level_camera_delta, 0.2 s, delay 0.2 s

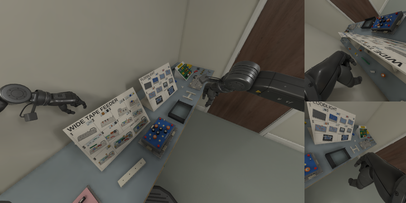R 276 350 394, 0 100 0, 12 0 99, 27, tips 15 17 124, 15 76 126, 7 43 74, -10 41 66, -21 39 60. L -396 399 376, -5 96 26, -81 11 -58, 26, tips 15 -18 124, 15 -75 125, 6 -44 74, -10 -40 66, -21 -39 60. Base. Head 4 42. Camera 653, 0 67 74, 100 0 0

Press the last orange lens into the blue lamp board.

R500500500500500500501t500500500m500500500r500500500l500500500 L494535497502504502499t500500500i500501500m500500500r500500500l500500500 B500500500
